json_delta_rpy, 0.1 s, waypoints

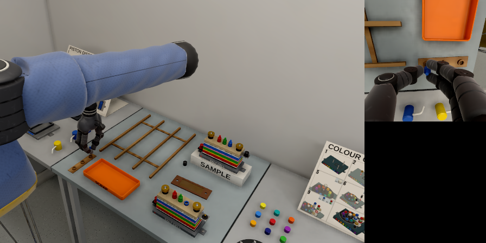R 571 114 57, -7 1 -100, -99 8 7, 4, tips 0 -14 177, 15 11 178, -15 13 178. Base. Camera -131 -750 948, 72 41 -56, 54 -84 7

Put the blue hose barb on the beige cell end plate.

{"arm": {"position": {"x": 0.0, "y": 0.0, "z": 10.0}, "rotation": {"roll": -0.2, "pitch": 0.1, "yaw": -0.6}, "grip": 0.00, "thumb": {"thumb_x": 0.0, "thumb_y": 2.8, "thumb_z": -1.0}, "index": {"index_x": 0.0, "index_y": -2.4, "index_z": -0.2}, "middle": {"middle_x": 0.0, "middle_y": -2.4, "middle_z": -0.9}}}
